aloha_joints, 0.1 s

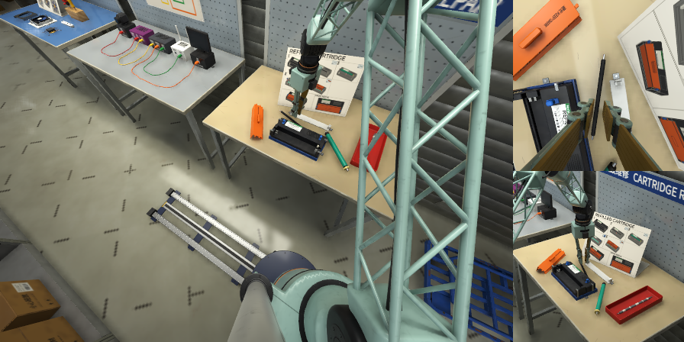R joints -31 52 86 -1 43 -40, 792 451 80, 0 -2 -100, 95 -31 0, 21. Torso joints 148. Camera 35 245 759, 41 25 -88, 53 -85 0
[-0.540, 0.914, 1.495, -0.021, 0.746, -0.702, 0.12, 0.148]

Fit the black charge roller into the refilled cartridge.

[-0.537, 0.930, 1.507, -0.008, 0.705, -0.710, 0.12, 0.148]
